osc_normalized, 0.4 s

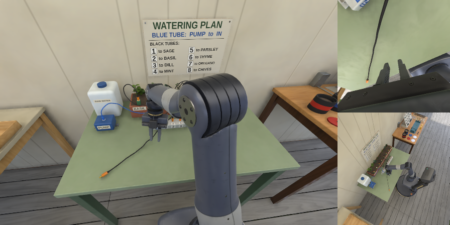R 427 170 97, -30 7 -95, -24 -97 0, 25. Base. Head -6 41. Camera 25 146 609, 75 -7 -66, -10 -100 0

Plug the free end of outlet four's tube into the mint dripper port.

[-0.127, 0.374, -0.049, 0.103, 0.277, -0.338, 0.54, 0.000, 0.000, 0.000, 0.000, 0.000]
